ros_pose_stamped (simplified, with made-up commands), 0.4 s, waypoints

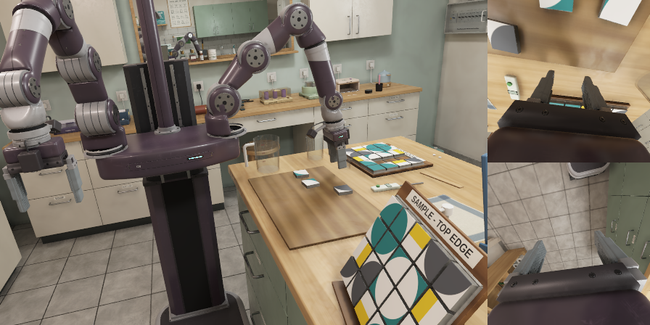R 424 -243 232, 0 0 -100, 0 100 0, 94. L 102 561 61, 1 12 -99, -100 4 0, 54. Base. Camera 1134 22 515, -92 18 -35, 23 97 -9
right_pose: {position: {x: 0.4239, y: -0.2428, z: 0.2316}, orientation: {x: 0.000, y: -1.000, z: 0.001, w: 0.001}}
right_gripper: {position: 0.0940}
left_pose: {position: {x: 0.1024, y: 0.5612, z: 0.0605}, orientation: {x: -0.691, y: 0.721, z: 0.039, w: 0.043}}
left_gripper: {position: 0.0542}
base: {forward: 0.0000, left: 0.0000, turn_left: 0.000}

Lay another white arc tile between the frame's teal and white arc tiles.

right_pose: {position: {x: 0.4237, y: -0.2430, z: 0.2317}, orientation: {x: 0.000, y: -1.000, z: 0.000, w: 0.001}}
left_pose: {position: {x: 0.0549, y: 0.4537, z: 0.0460}, orientation: {x: -0.681, y: 0.732, z: 0.015, w: 0.019}}
base: {forward: 0.0001, left: -0.0001, turn_left: 0.000}
